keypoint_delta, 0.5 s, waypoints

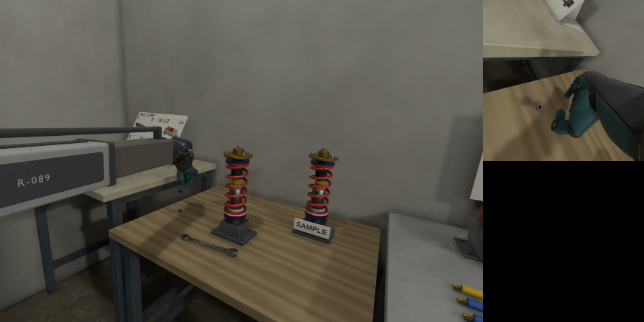R -225 352 947, 0 100 -1, 2 1 100, 11, tips 17 26 104, 18 68 105, 6 37 86, -8 31 78, -18 32 70. Camera 454, 1 22 98, 100 -5 0

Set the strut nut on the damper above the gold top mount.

R482566511504500502496500502t500500500i500501500m500500500r500500499l500500501
